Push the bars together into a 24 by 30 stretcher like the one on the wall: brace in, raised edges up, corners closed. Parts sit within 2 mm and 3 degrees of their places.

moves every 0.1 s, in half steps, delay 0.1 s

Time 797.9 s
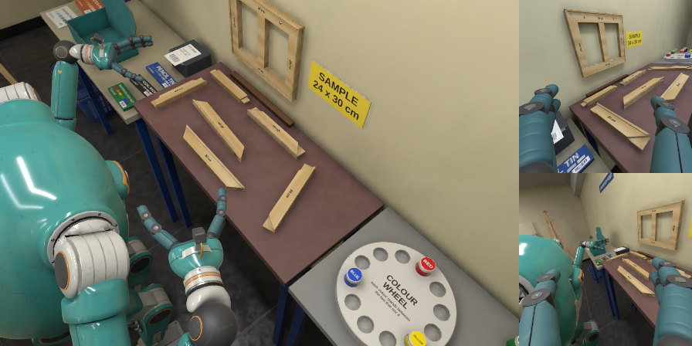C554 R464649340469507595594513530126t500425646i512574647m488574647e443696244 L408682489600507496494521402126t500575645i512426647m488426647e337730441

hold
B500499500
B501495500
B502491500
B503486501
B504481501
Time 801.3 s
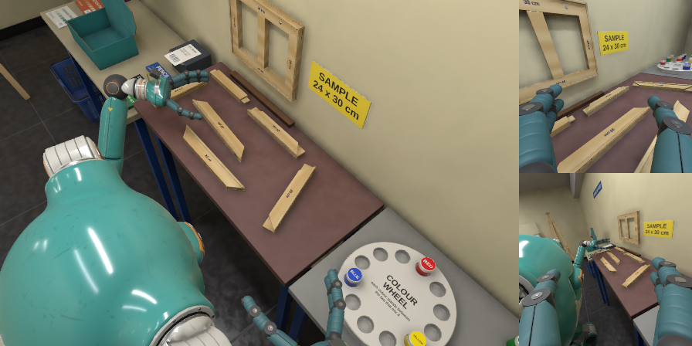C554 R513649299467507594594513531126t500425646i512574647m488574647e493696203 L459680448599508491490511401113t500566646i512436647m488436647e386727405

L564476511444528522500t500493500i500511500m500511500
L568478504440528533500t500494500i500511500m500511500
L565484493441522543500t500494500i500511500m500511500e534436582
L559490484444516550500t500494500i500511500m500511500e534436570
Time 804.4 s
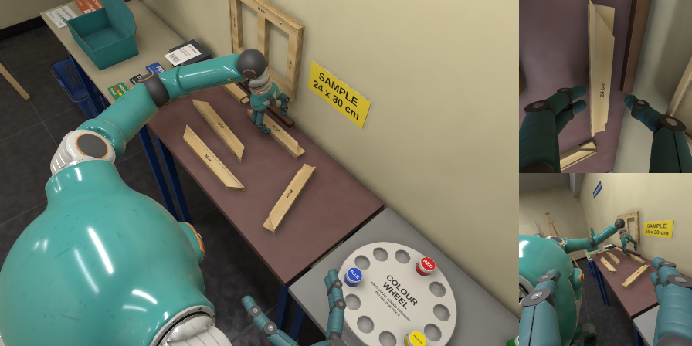C554 R513649299467507594594513531126t500425646i512574647m488574647e493696203 L510704444526596510575473560053t500535646i512465647m488465647e426675446

L509544501483500520500t500494499i500505500m500505500
L506538501476500532500t500494499i500505500m500505500e547478491
L503526502481500524500t500494500i500505500m500505500e534476495
L500512500491500511500i500505500m500505500e514490497
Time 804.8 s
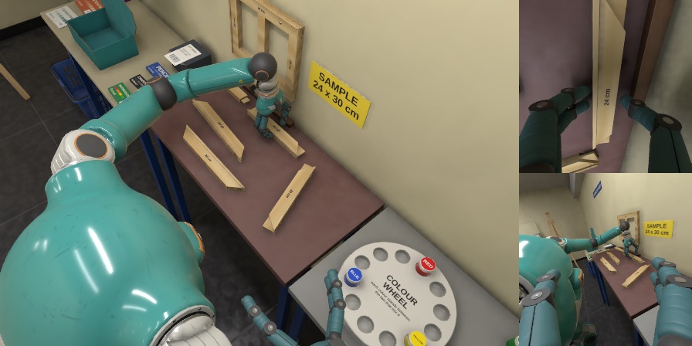C554 R513650299468507594594514531126t500425646i512574647m488574647e493696203 L511712444511599498578493563040t500528645i512471647m488471647e433673444

L497506498494500506500t500495500i500505500m500505500e508494498
L497504498494500506500t500495500i500505500m500505500e507490500
Lt500499500i500501500m500501500
Lt500486495i500509497m500510497
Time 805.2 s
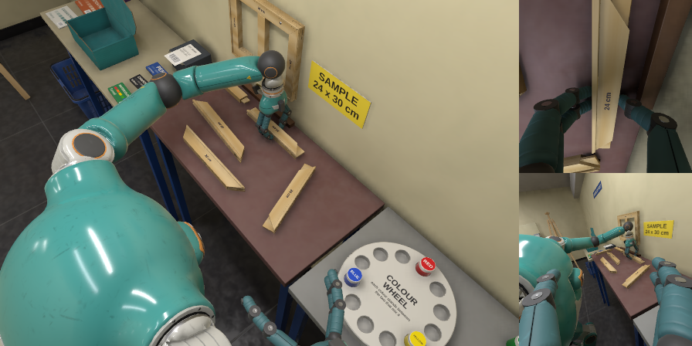C554 R513649299467507594594513531126t500425646i512574647m488574647e493696203 L510713443506600493578500563033t500525646i512475647m488475647e435672443

Lt500473488i500519493m500519493
L500502500500500500500t500465482i500526490m500527490
Lt500467483m500526490
Li500527490m500527490
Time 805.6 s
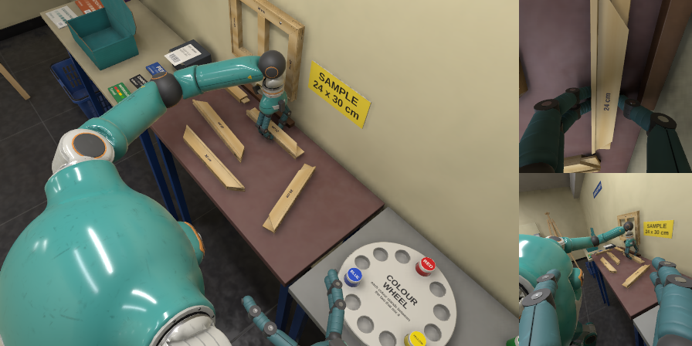C554 R513649299467507594594514531126t500425646i512574647m488574647e493696203 L510713443505600493578500563029t500522645i512476646m488476646e435672443

L500496500504500498500
L498474499516500482500
L495450497523500470500
L489446491504500493500
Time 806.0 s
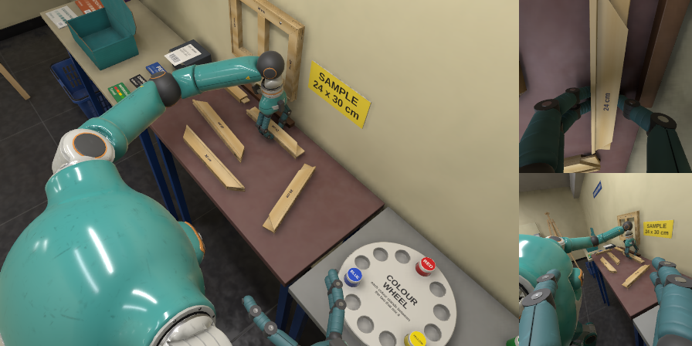C554 R513650299467507594594514531126t500425646i512574647m488574647e493696203 L510709443514599501577488562029t500522645i512476646m488476646e429671446

L482458484480500525500e528452501
L469476470480502525500e507446507
L456492461491500511500e466462514
L459506468496500502500e459474513
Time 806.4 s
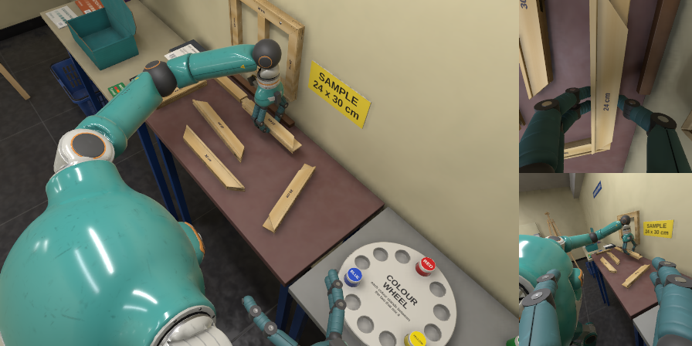C554 R513650299467507594594514531126t500425646i512574647m488574647e493696203 L505702438505600493578501562029t500522645i512476646m488476646e428662447

L473518479e474490508
L490534489
L498546496
L498534499
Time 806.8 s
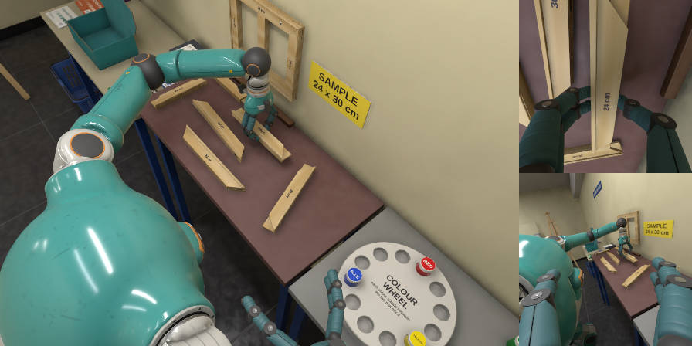C554 R513650299467507594594514531126t500425646i512574647m488574647e493696203 L499709434504600492578502562029t500522645i512476646m488476646e424662448

L499514502
L499504502
L500502500
hold
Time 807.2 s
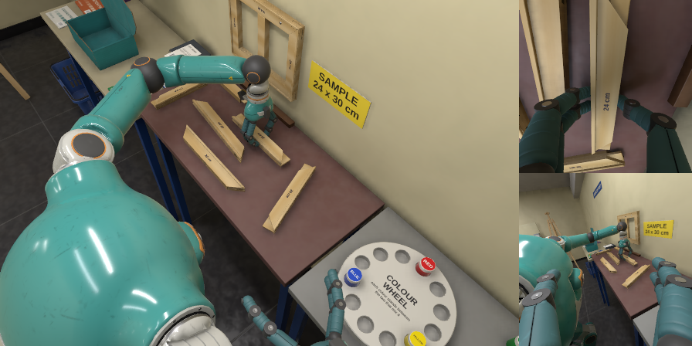C554 R513649299467507594594513531126t500425646i512574647m488574647e493696203 L499711434504600492578502562029t500522645i512476646m488476646e424663448

hold
L500504500498500503500
L501508498497500505500
L503510499
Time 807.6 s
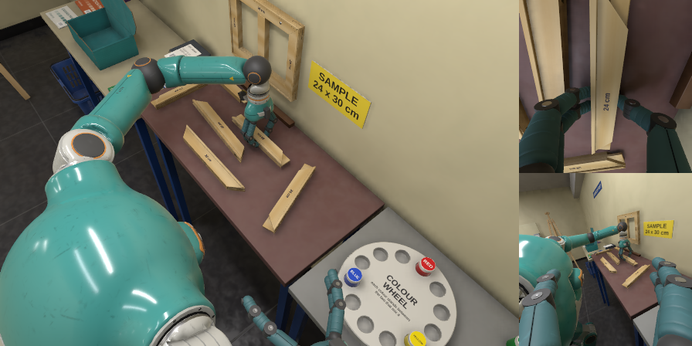C554 R513649299467507594594513531126t500425646i512574647m488574647e493696203 L499712434502600491578504562029t500522644i512476646m488476646e425664448

L500510500
hold
L500502500
L500502500
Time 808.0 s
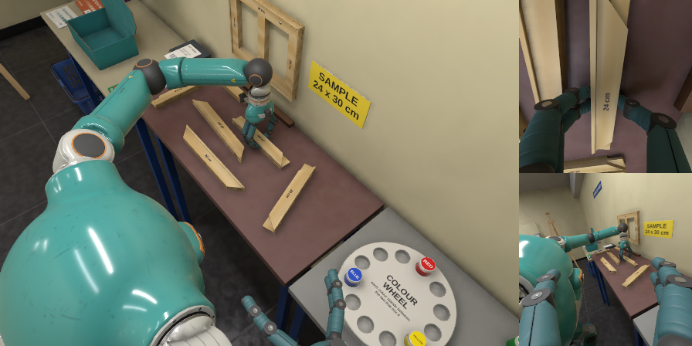C554 R513649299467507594594513531126t500425646i512574647m488574647e493696203 L499713434502600491578504562029t500522644i512476646m488476646e425664448

hold
hold
R506512509499498506500t500504500i500496500m500496500 L500500500t500476490i500521493m500521493
R516524519497494517500t500512500i500488500m500488500 L500498500t500491497i500507498m500508498
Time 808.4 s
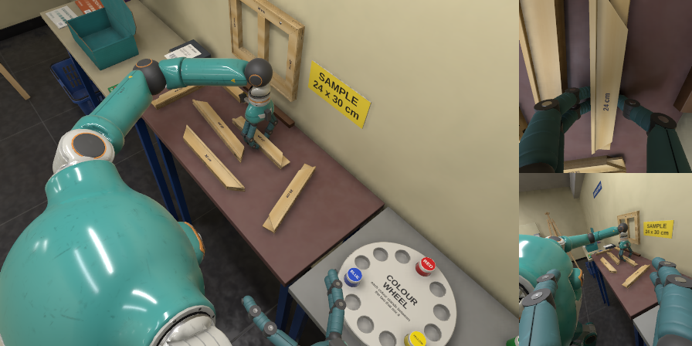C554 R514651300466506594593517533126t500428646i512571647m488571647e494696203 L499713434502600491578504562030t500522644i512476646m488475646e425664448

R528532546491486530500 Lt500501500i500499500m500499500
R535534573485478540500t500510499i500490499m500490499e588458509 Lt500502500i500498500m500498500
R527528598475474541500t500507500i500489500m500489500e625428522 Lt500502500i500497500m500497500
R516522613467472538500t500506500i500489500m500489500e645408542 L500496500t500503500i500496500m500496500
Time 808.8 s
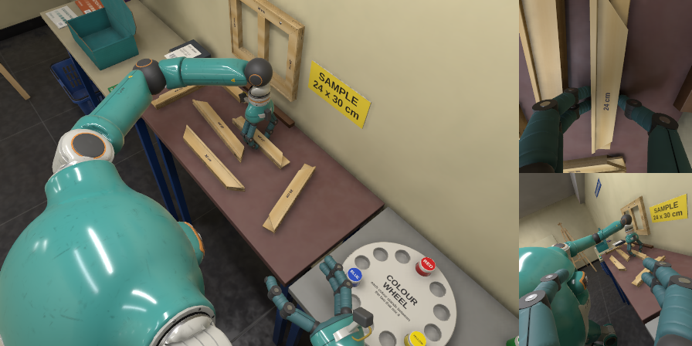C554 R519658317448507585577548543098t500441646i512556647m488556647e512688206 L499713434502600491578504562036t500525645i512473646m488472647e425664448

R501524602467478527500t500506500i500488500m500488500e624408550 L499486502t500510500i500492500m500492500
R491528584472484516500t500506500i500489500m500489500e592422549 L499476502i500494500m500494500
R487530572474484512500t500507500i500488500m500488500e578428552 L500470500
R485532566474486508500t500508500i500488500m500488500e572434563 L498474499500502500500t500503501
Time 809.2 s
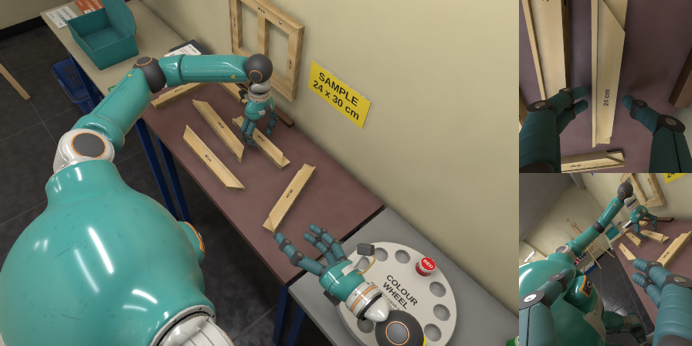C554 R518664333437515576565565541079t500447646i512543647m488543647e535670218 L499708434502600491578504562051t500534645i512467646m488466647e425662448

R483530562473490502500t500509500i500495500m500495500e561462565 L497478498500508500500i500499500
R481530559472492499500t500509500i500495500m500495500e554498573 L495482497500510500500
R476530558472492499500t500509500e550522582 L495482497503512499500
R474536566465492495500t500509500e553526601 L491486495505524499500
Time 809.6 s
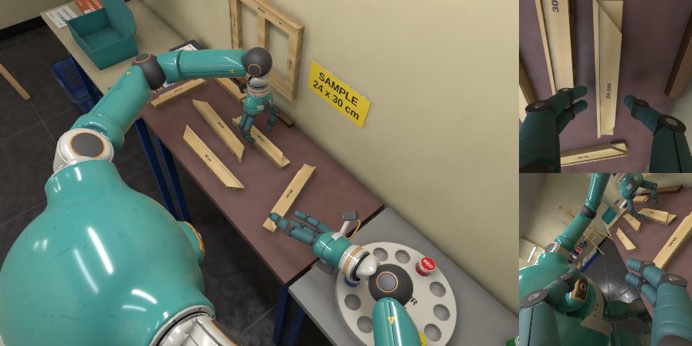C554 R513672348431531565560574529059t500460646i512536647m488536647e548668234 L498704433501600492584503555052t500536646i512466646m488466647e425660448

R467542576457492490500t500506499i500493499m500493499e554524627 L486484492508536498500
R464546581451494484500t500503500i500499500m500499500e548524649 L480484490512544496500
R467548585446502474500t500501500e536504663 L475480487518554490500
R471550583441508462500e526464668 L472480485524564487500
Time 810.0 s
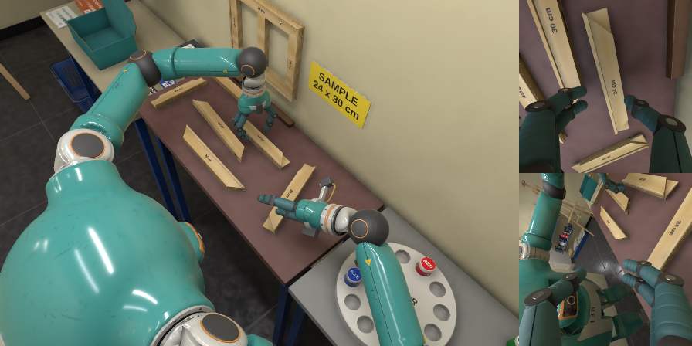C554 R506684366435562545570571503052t500464646i512534647m488534647e558673266 L494700431506600502598493520053t500536646i512466646m488466647e421658449

R485546575445516452500 L470476484528566484500
R505544564452524445500 L468478483531566484500
R524542552461530441500 L468480483533568485500
R539538543470532442500 L468482483531568491500
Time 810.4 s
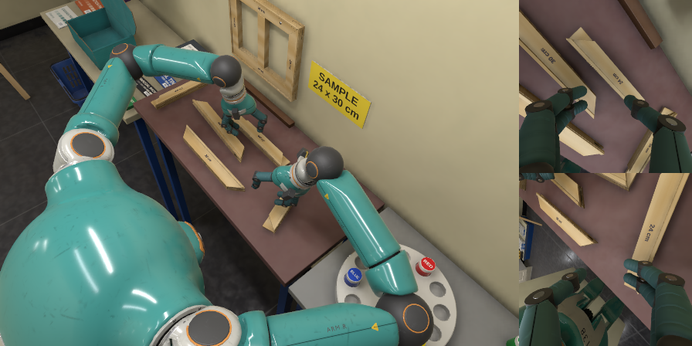C554 R507694377468591527587540472053t500464646i512534647m488534647e558658297 L488696428522596517595483473053t500536646i512466646m488466647e409654451

R549534535480532445500 L468486483529570499500
R552528527488530451500 L469490486526570507500
R541520518494522464500 L469494486523570516500
R524514510497512477500 L470498484519570523500
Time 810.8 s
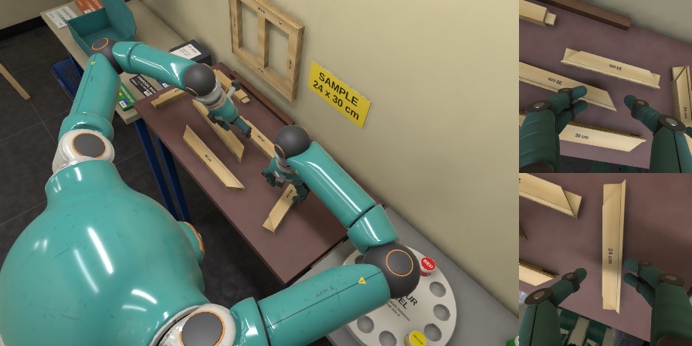C554 R519701383508598518586502450053t500464646i512534647m488534647e554650310 L480693424528594521562499421053t500536646i512466646m488466647e401650450

R511508505499506490500 L472504485514572527500
L471508487508572529500
L471514487504572528500
L471518487499572525500
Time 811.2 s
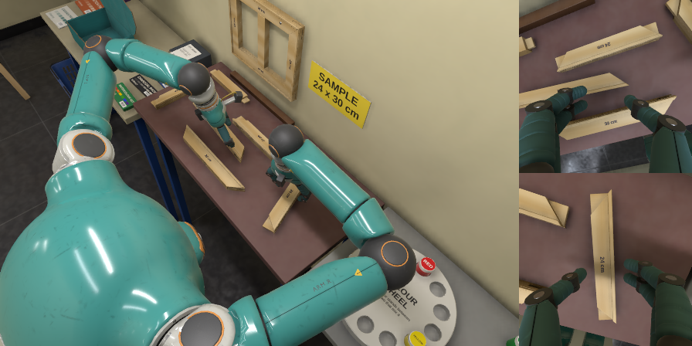C554 R520701384511598518586500448053t500464646i512534647m488534647e553650312 L474695421520597514517510402053t500536646i512466646m488466647e398648450

L471522487496574518500
L470524488494576513500
L469526486492578509500e462494493
L471526487490576505500e460492492
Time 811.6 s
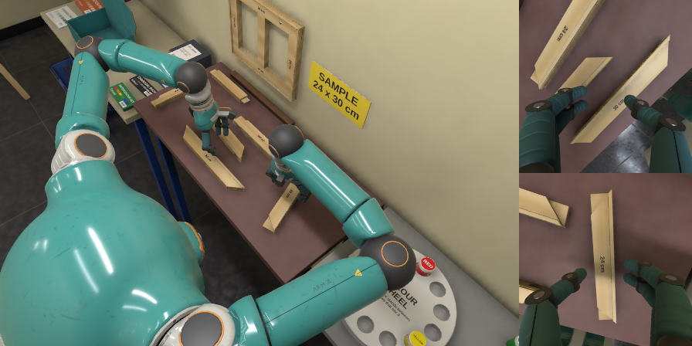C554 R520701384511598518586500448053t500464646i512534647m488534647e553650312 L467700418514599499460504408053t500536646i512466646m488466647e391648449

L474524489492568502500e465494493
L477520491494558499500
L483514494496542500500
L490510496497526501500
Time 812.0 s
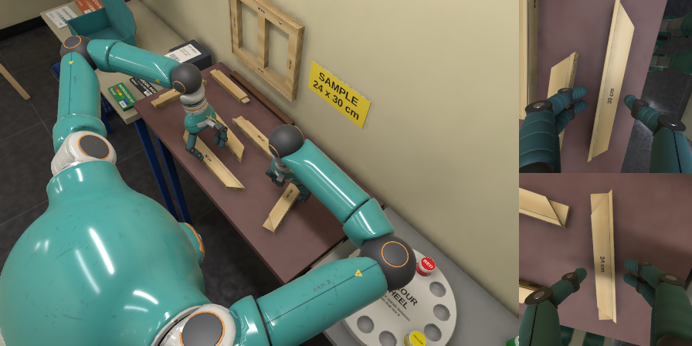C554 R520701384511598518586500448053t500464646i512534647m488534647e554650312 L462704416512598487426500433053t500536646i512466646m488466647e385647447

L497504498
L498502499500504500500
hold
hold
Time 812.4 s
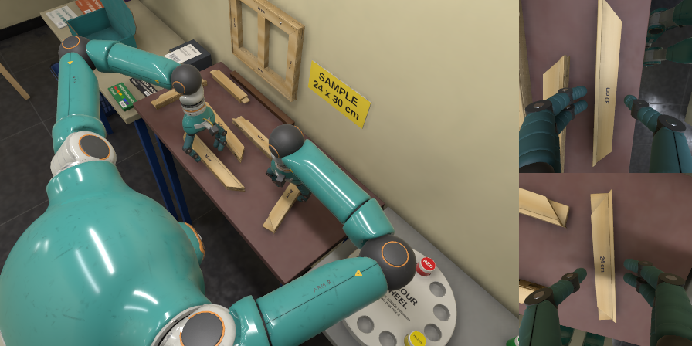C554 R520701384511598518586500448053t500464646i512534647m488534647e554651312 L462705415511598486422500438053t500536646i512466646m488466647e384647447

hold
R500516507t500505500i500495500m500495500 L499512502t500495500i500505500m500505500
R501530514498500499500 L499524502
R500536512t500505500i500495500m500495500 L501532503t500494500i500505500m500505500
R498532503t500505500i500495500m500495500 L502532501t500494500i500505500m500505500
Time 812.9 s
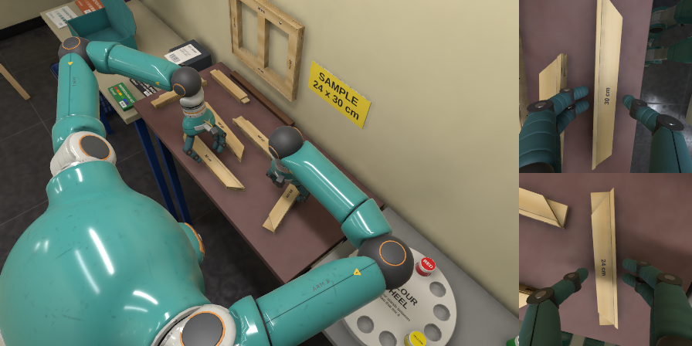C554 R520706386511598517586500448045t500468646i512530647m488530647e553653314 L461708416511598486422500438045t500532646i512470646m488470647e384649447

R501522498t500505500i500494500m500494500 L500522500t500494500i500505500m500505500
R501510498t500505500i500494500m500494500 L501510498t500494500i500505500m500505500
R500504500t500505500i500494500m500494500 Lt500494500i500505500m500505500
Rt500501500i500494500m500494500 L500502500t500499500i500501500m500501500
